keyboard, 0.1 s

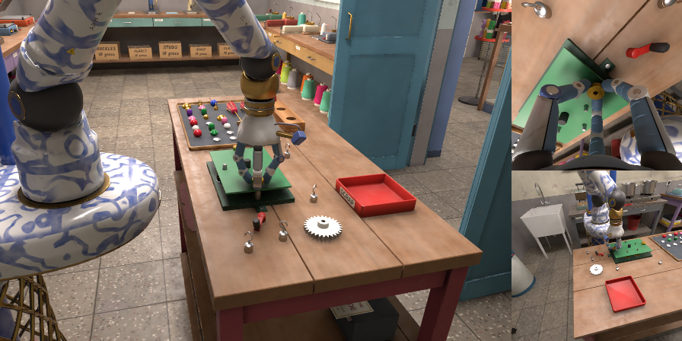R 12 393 767, 0 100 0, -88 0 -47, 20, tips 0 -19 146, 14 8 146, -16 10 146. Base. Camera 1300, 1 44 90, 100 -2 0

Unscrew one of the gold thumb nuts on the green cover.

> r1 e1 x14 thumb 0 -10 5 index 12 8 9 middle -11 8 8
